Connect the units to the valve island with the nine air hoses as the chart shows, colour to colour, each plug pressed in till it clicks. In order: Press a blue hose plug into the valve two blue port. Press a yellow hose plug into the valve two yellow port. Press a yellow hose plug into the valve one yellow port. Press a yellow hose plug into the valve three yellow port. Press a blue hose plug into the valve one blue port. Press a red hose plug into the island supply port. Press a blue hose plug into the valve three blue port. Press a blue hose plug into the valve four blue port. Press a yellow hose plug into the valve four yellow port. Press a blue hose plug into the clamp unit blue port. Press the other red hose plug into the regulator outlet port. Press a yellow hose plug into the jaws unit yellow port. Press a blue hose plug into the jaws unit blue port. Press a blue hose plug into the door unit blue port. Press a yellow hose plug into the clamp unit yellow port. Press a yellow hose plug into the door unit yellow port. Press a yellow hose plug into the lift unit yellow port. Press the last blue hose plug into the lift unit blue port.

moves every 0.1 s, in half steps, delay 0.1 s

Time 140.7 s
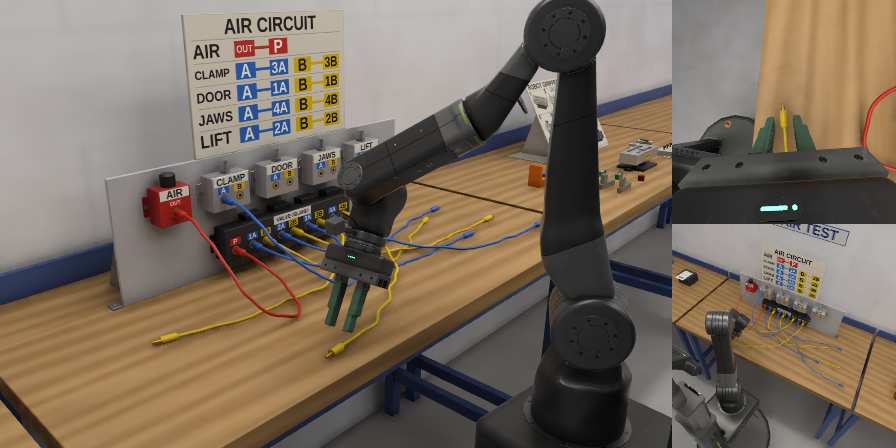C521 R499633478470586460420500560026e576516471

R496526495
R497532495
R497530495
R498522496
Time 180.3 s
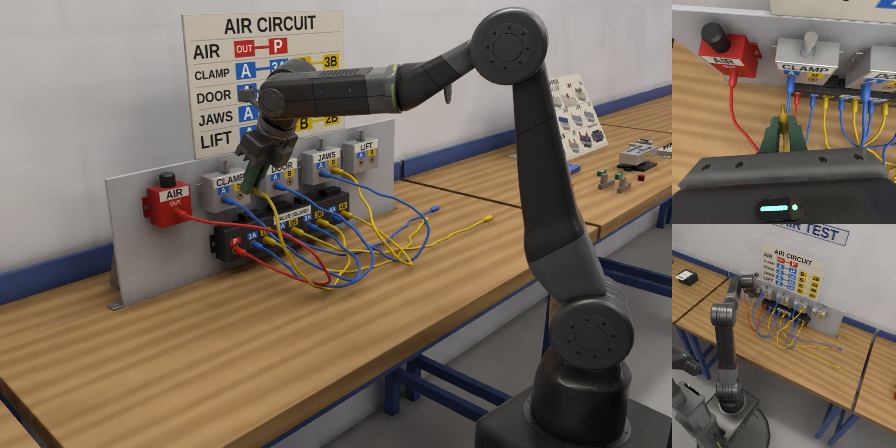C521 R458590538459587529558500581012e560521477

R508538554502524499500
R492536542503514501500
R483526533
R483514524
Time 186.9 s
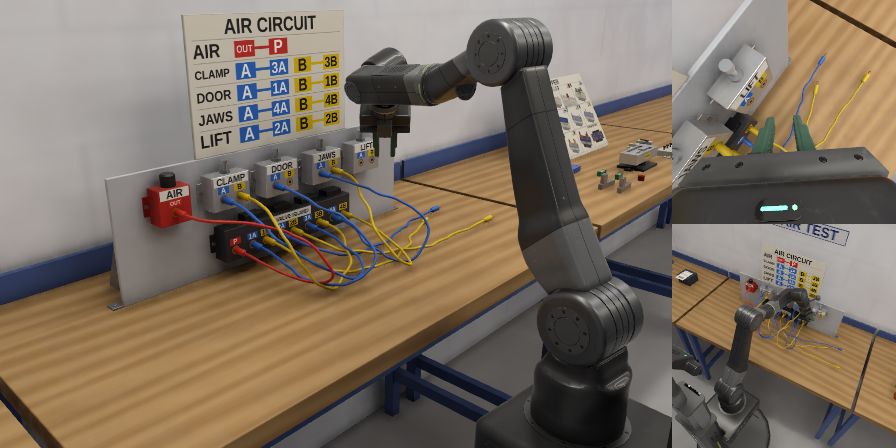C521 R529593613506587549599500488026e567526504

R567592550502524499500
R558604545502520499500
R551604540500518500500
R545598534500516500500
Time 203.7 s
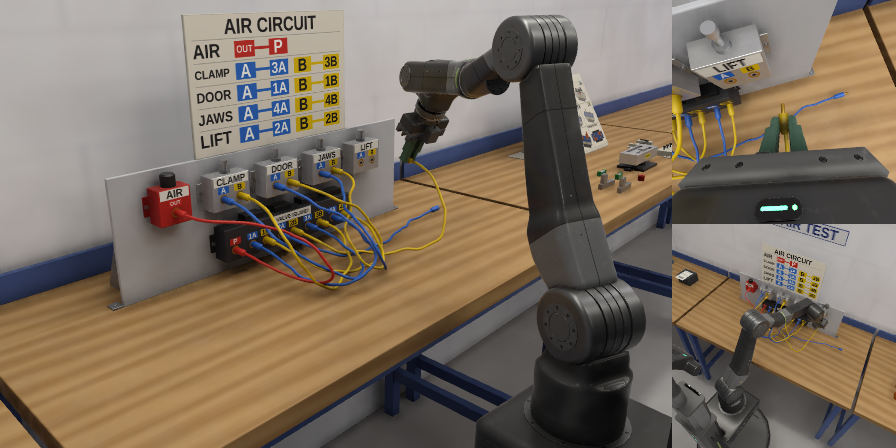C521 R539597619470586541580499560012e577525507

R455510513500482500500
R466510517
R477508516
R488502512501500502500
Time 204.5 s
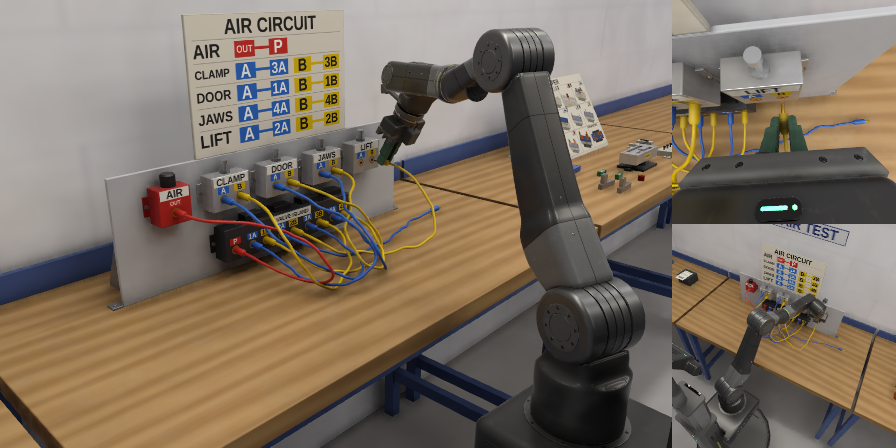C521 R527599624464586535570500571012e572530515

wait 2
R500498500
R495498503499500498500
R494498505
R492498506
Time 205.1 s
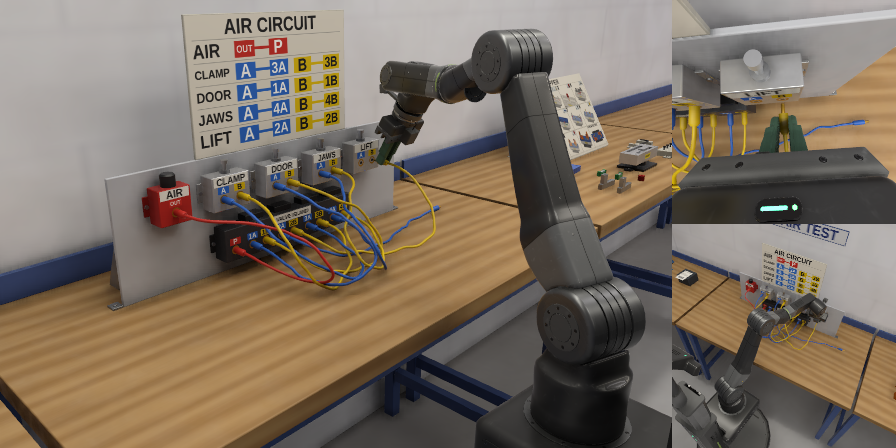C521 R526599624465587535570500571012e571530516

R492498506
R491498504
R494498505
R492498506
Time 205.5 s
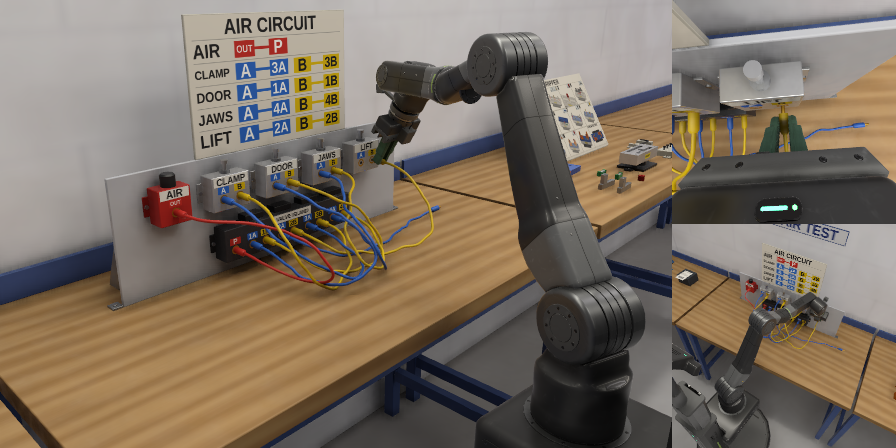C521 R524599626465587535571500571012e570531517

R490498507
R486498509
R488498508
R487498511
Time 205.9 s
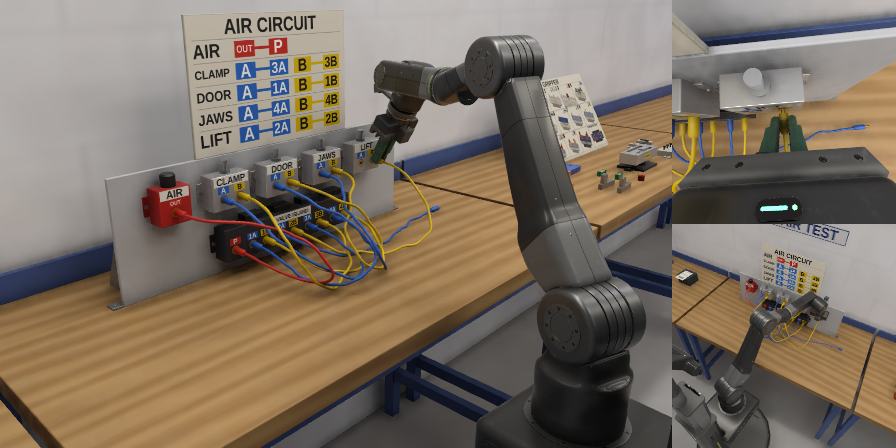C521 R523599627466588534571500571012e569533519

R484498512
R483498515
R483498515
hold
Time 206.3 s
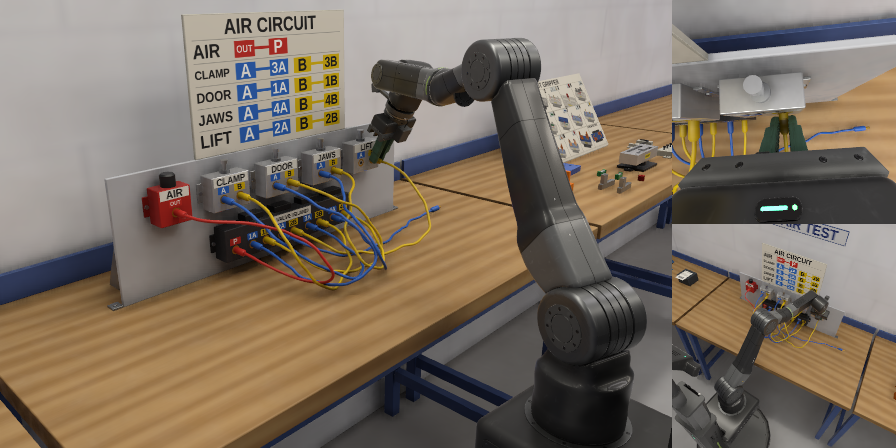C521 R522599628466588533570500571012e568534520

R486498509
R490498507
R495498503
R496498500
R498498496
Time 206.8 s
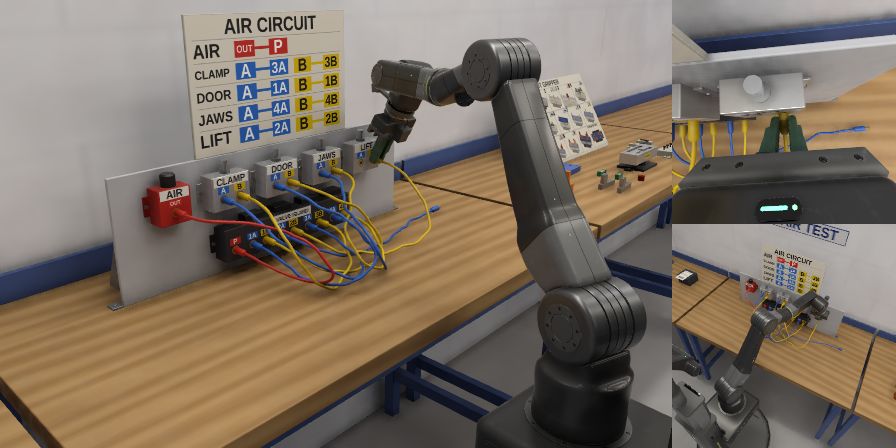C521 R522599628466588534570500571012e568534520

R500498496
R502498495
hold
hold
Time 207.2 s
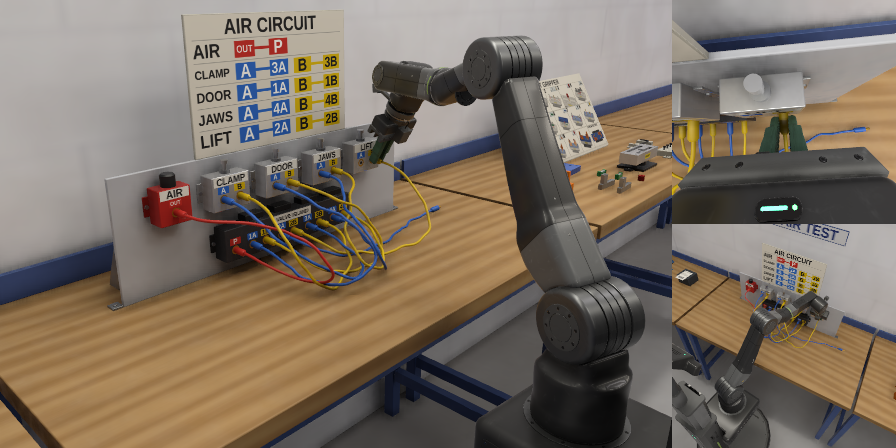C521 R522599628465587535571500571012e569533519

hold
R500498496500500500514
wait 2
R498498496
R500496496
R504496494
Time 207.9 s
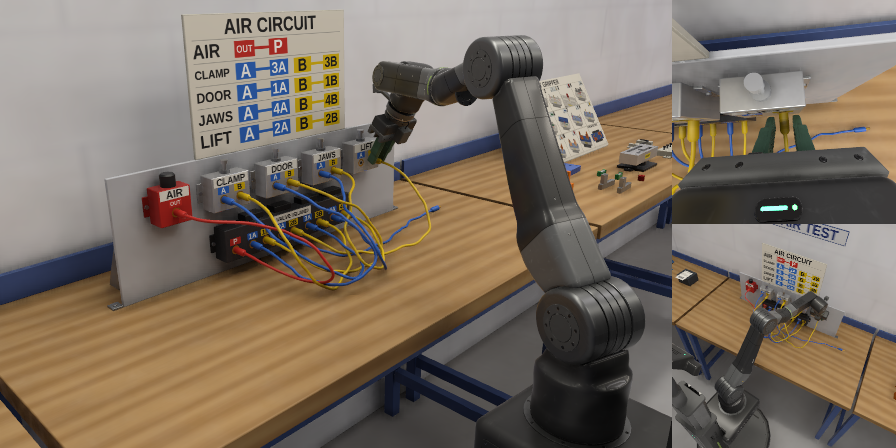C521 R522599628465587535571500571026e569533519

R507492492
R507484492
R516470492500504500500
R526460494500512500500
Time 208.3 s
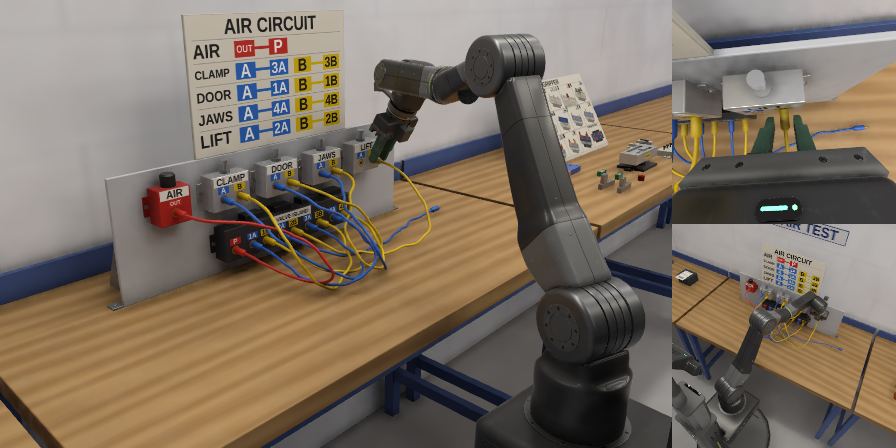C521 R523598627465587535571500571026e570532518

R537458502500524500500
R541466516500536500500
R546478531500546500500
R548490539500552500500
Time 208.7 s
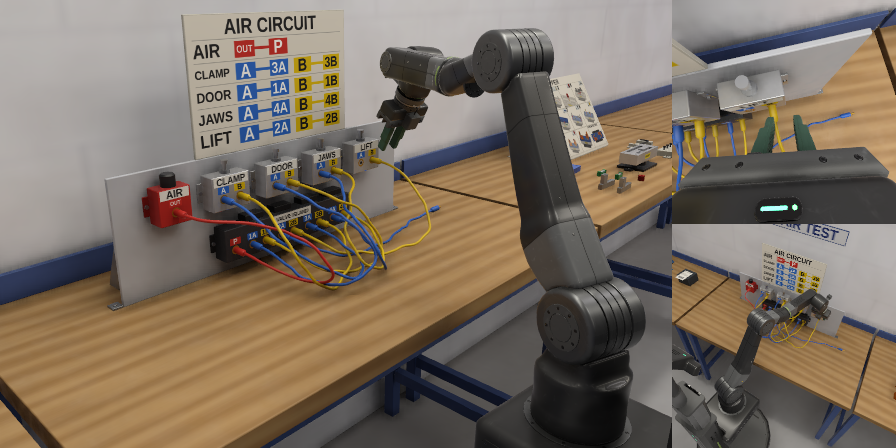C521 R530590628471587540581500558026e572530515

R548498543500556500500
R547500542502556499500
R547506542502556499500
R547512542502556499500
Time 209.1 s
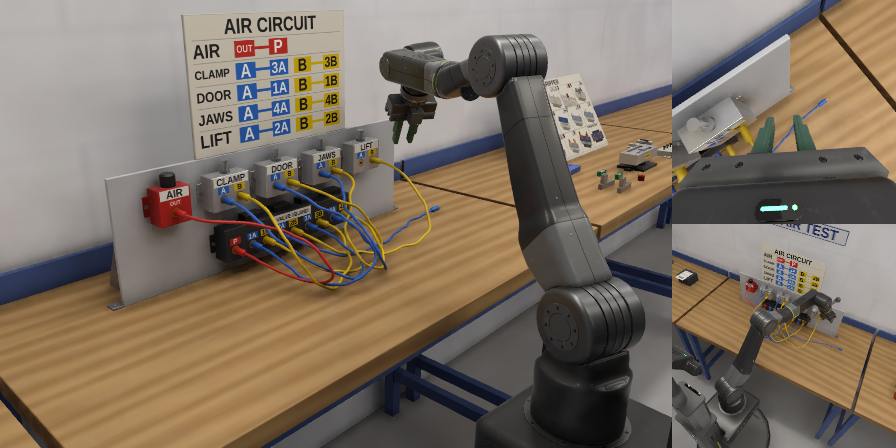C521 R540589637489587548598500522026e570533520

R547520542502556499500
R548524539502556499500
R548524539500556500500
R548524539500556500500
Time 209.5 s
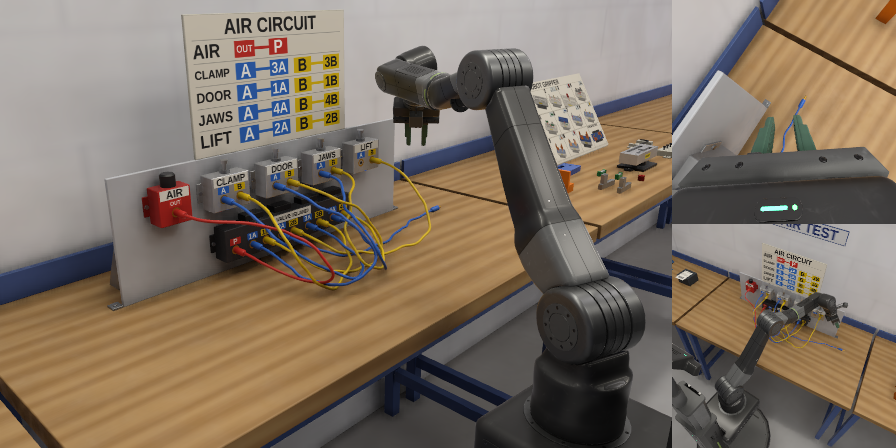C521 R551593646510587549598500480026e567540529

R547528537502554499500
R540532532502550499500
R532542524502538499500
R523552515502528499500
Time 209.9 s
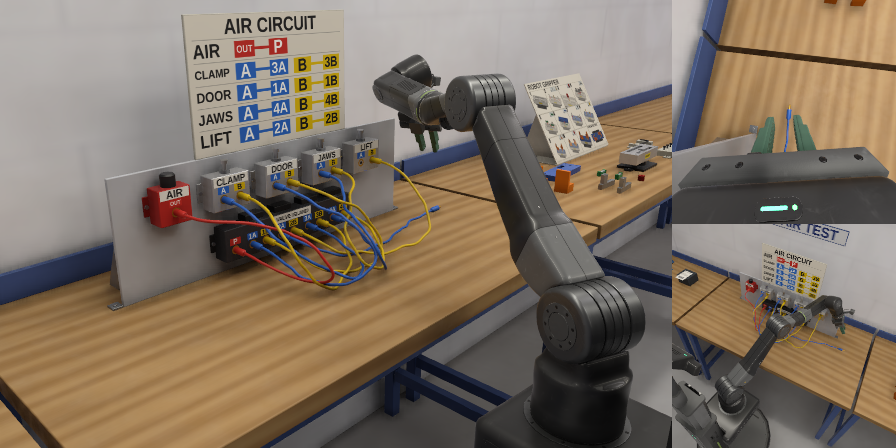C521 R560600655528587541583500444026e564552541

R512562507
R503572501500506500500
R501576497
R499576498
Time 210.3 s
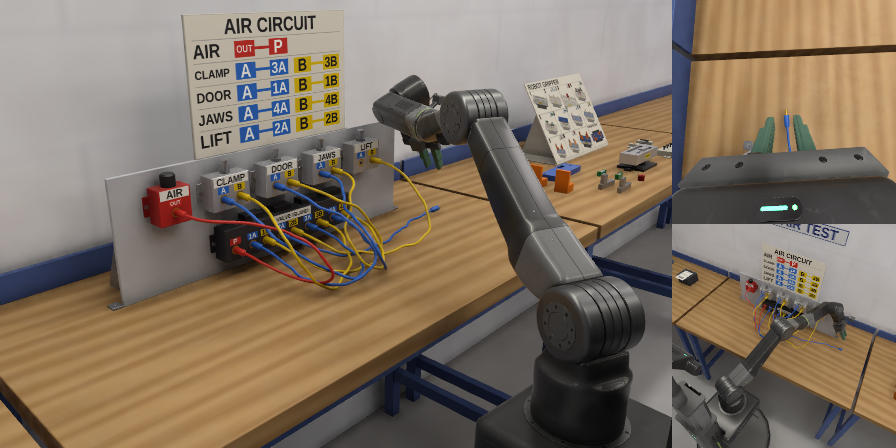C521 R563613657534587537574500433026e564559546

R499568498
R498558496
R500540496
R500522496
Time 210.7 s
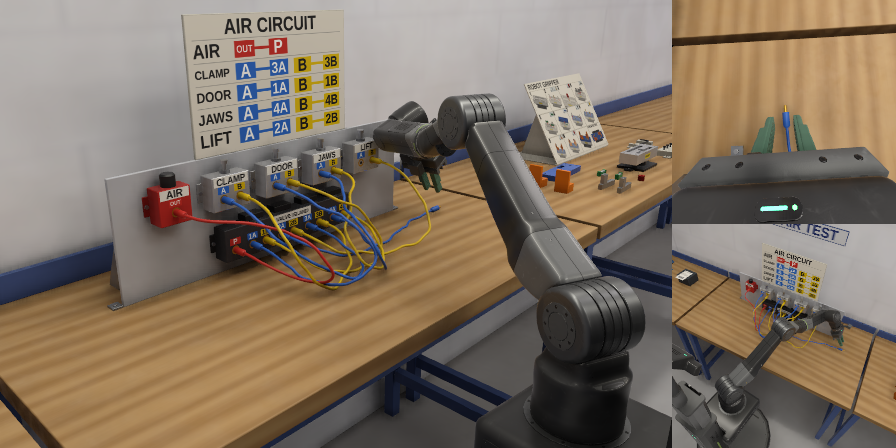C521 R563628657534587537574500433026e563561547

R501510497
hold
hold
hold
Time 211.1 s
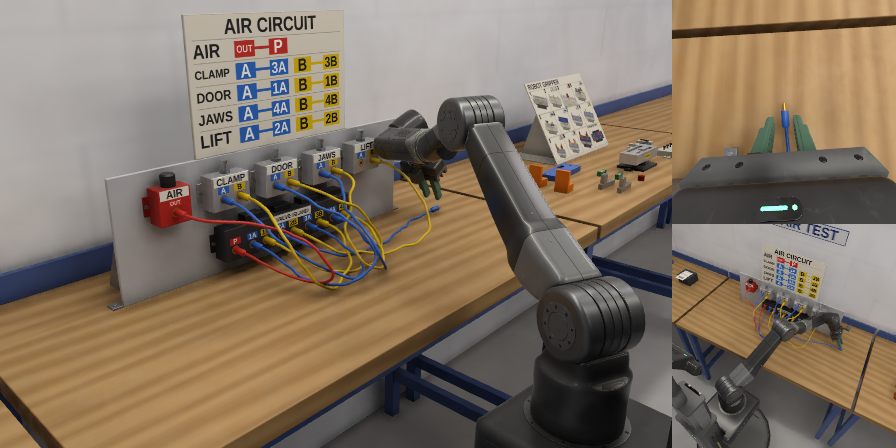C521 R563632657534587537574500433026e563562548

R499502498
R499508498
R502518499
R504526500
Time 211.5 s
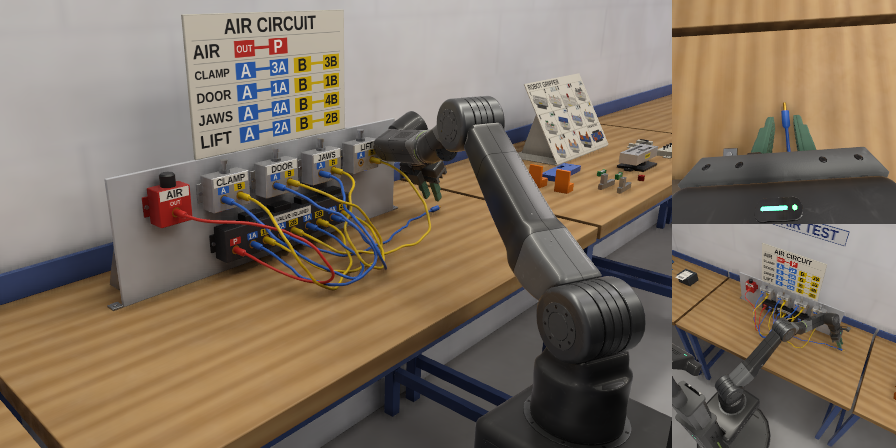C521 R563634658534587537574500433026e563562548

R505530502500502500500
R504532503
R501530502
R497526499499500498474
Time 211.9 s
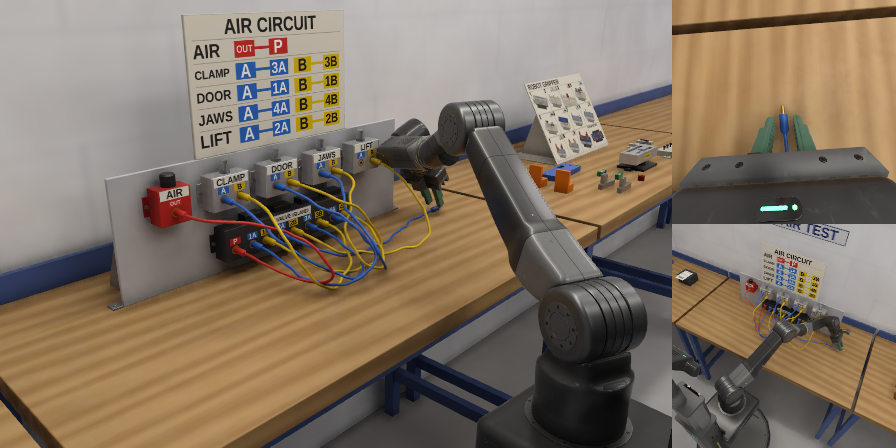C521 R565639658534587537573501432026e563564550

R496514495
hold
hold
hold
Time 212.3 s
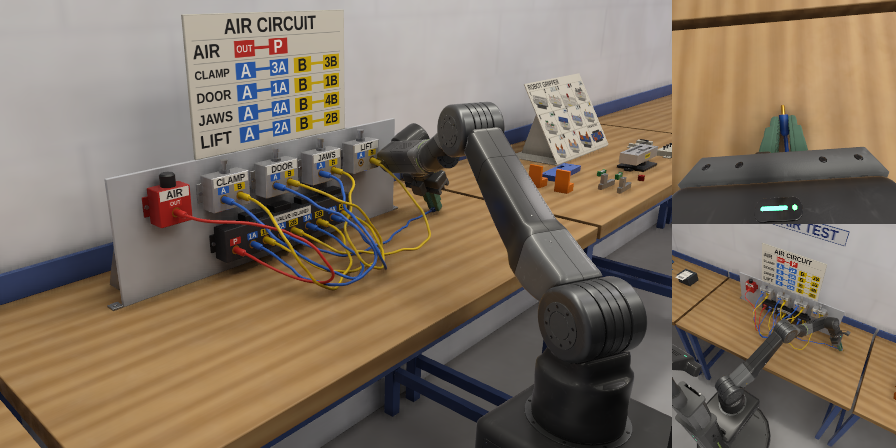C521 R566641659534586537573500432012e563565551

hold
R494502496
R494496496
R494486496
R492464497
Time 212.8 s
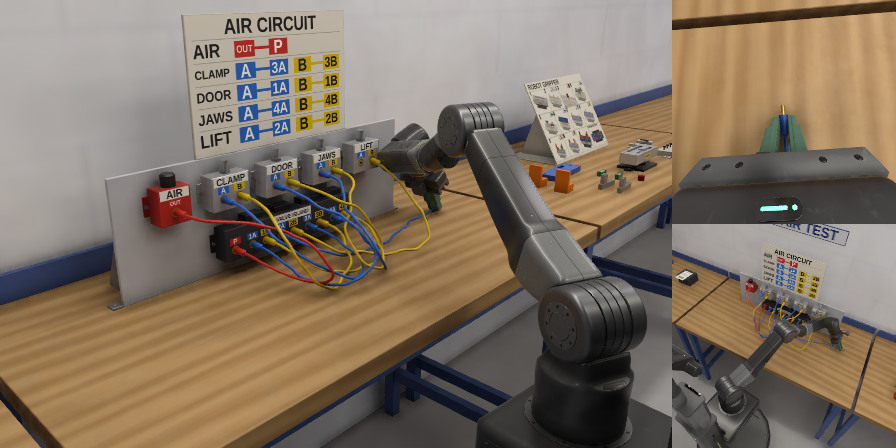C521 R566641659534586537573500432012e563565551

R492444497
R494424496
R500414496
R503408496
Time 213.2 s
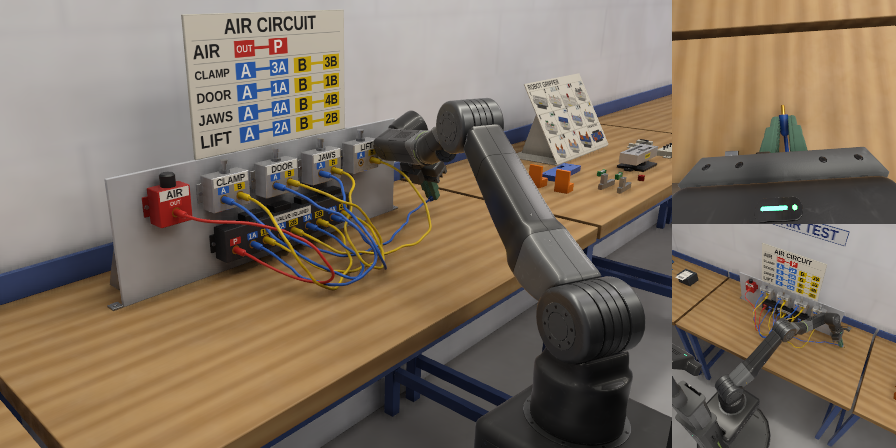C521 R564628658534586537574500432012e563561548

R501410497
R497412495500496500500
R492416488500490500500
R483424475500480500500
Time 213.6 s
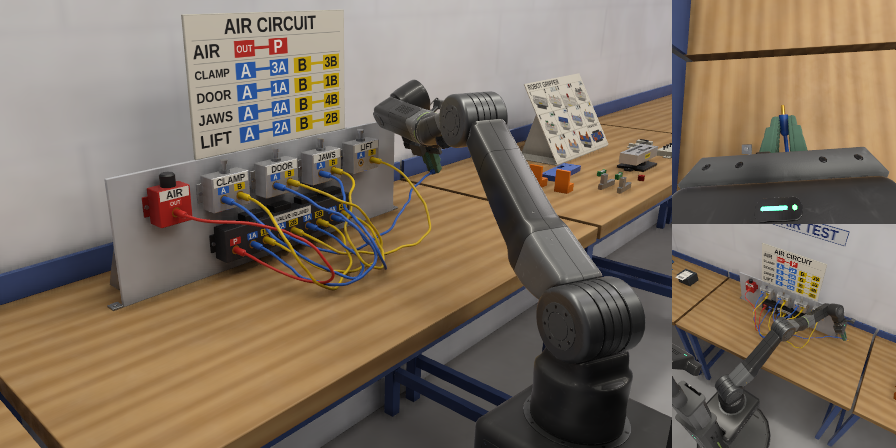C521 R564612658534586537574500433012e564559546

R474436464500470500500
R464444453500458500500
R458452445500452500500
R456458441500448500500
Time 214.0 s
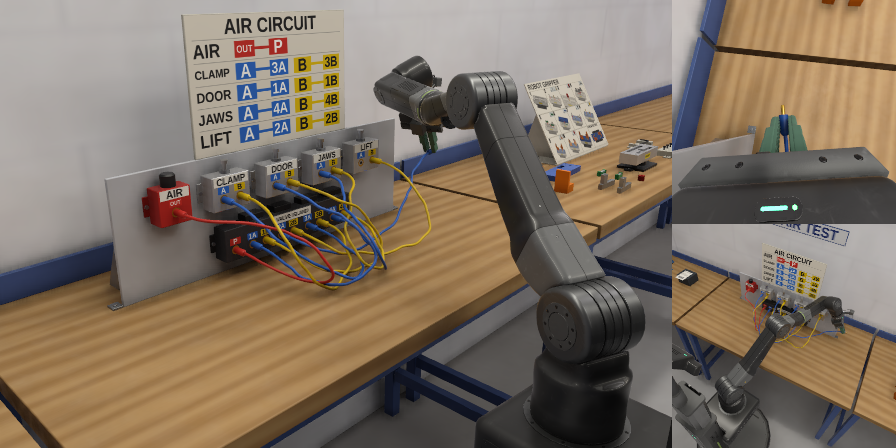C521 R559598652525586544587500451012e566547537

R453462440498446501500
R453470440498446501500
R452480439500446500500
R454488438501446502500
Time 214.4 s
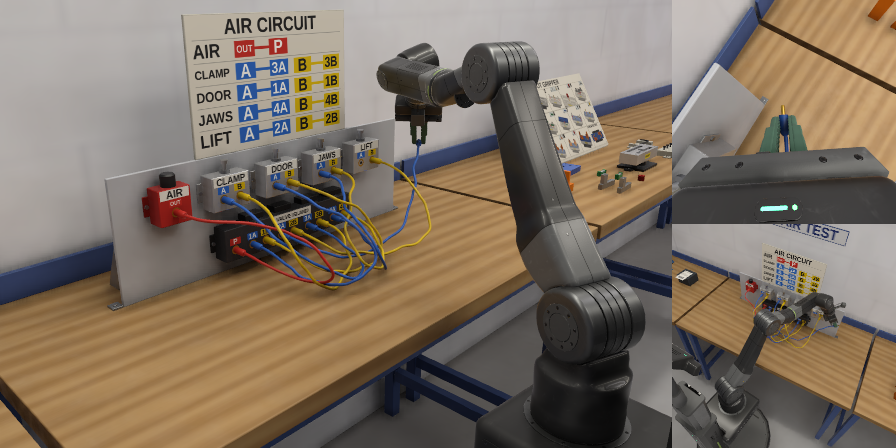C521 R549590640506587550599500488012e569534522

R454494438498448501500
R456498437498448501500
R453500436500446500500
R455502435500446500500
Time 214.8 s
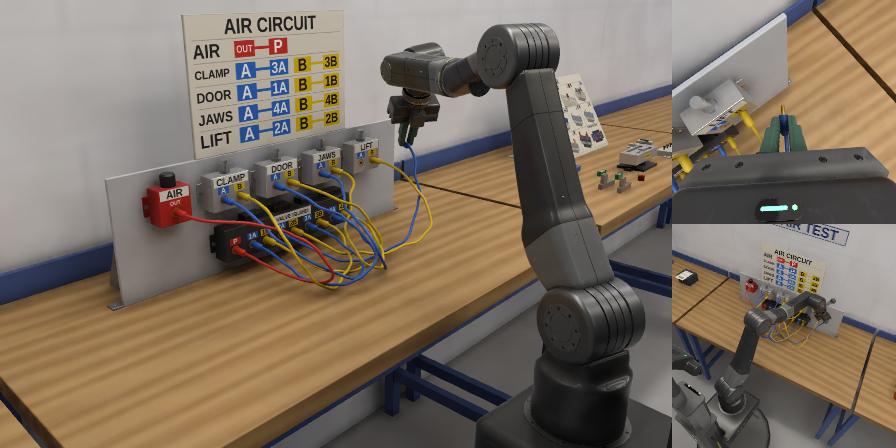C521 R539589627487587548596500527012e573527510

R456506437498448501500
R456518450498454501500
R458532465500462500500
R460538486500474500500
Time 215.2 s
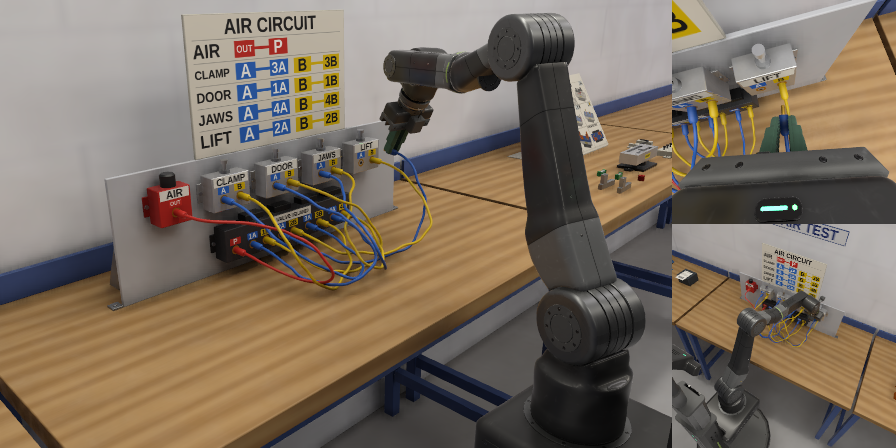C521 R529591614469586540579500561012e575524504

R464536504500484500500
R471526514
R478512515
R487502511
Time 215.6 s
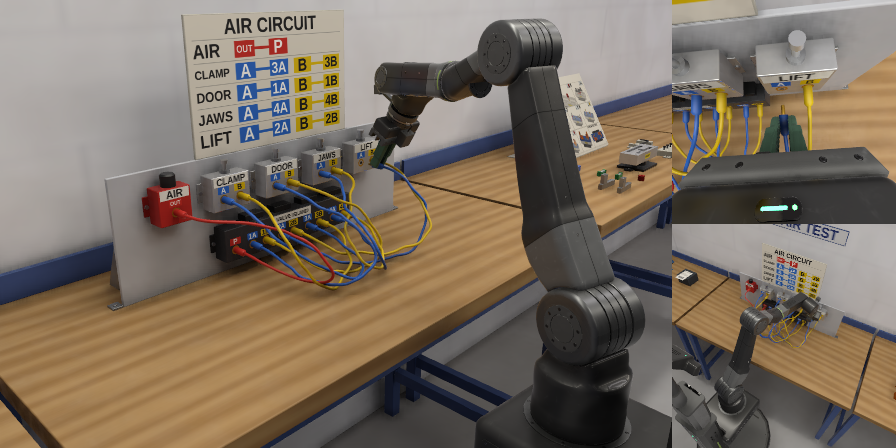C521 R522599614465587535570500571012e572526508

R494500505
hold
R500498500
hold
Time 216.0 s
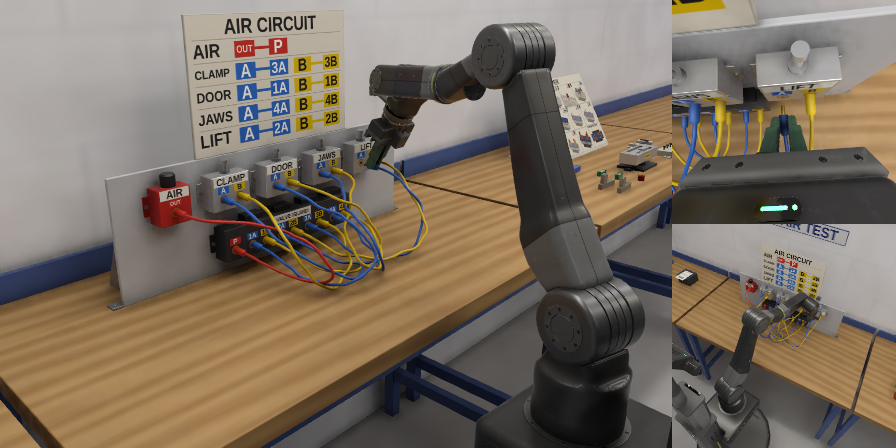C521 R520599616465586536570500571012e570527510

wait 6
R500496500
R499494503497500499500
R495494504
R494496505
